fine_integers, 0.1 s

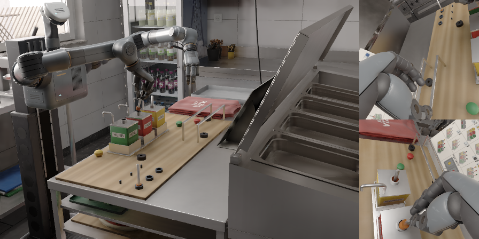R 520 -19 223, -23 -3 -97, 63 76 -17, 0, tips 17 38 124, 24 53 125, 6 54 125, -13 42 58. L 624 254 241, -1 0 -100, -57 82 0, 36, tips 17 -21 124, 26 -73 124, 6 -73 124, -13 -40 67. Base. Camera 1389 -1451 649, -41 86 -31, 90 43 -2
51986,-1930,22263,-10183,-27450,1618,0,1688,3834,12375,2395,5262,12540,560,5418,12509,-1342,4173,5797,62450,25385,24060,9278,-29937,-40,3562,1680,-2074,12373,2589,-7268,12426,560,-7302,12443,-1310,-4020,6675,0,0,0

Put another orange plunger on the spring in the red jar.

51945,-1894,21837,-10239,-27661,1274,29,1779,4711,12112,2411,4815,12394,560,4948,12302,-1321,4099,5844,62429,25398,24072,9279,-29941,-39,3589,1691,-2084,12375,2589,-7306,12474,560,-7342,12461,-1315,-4036,6657,0,0,1
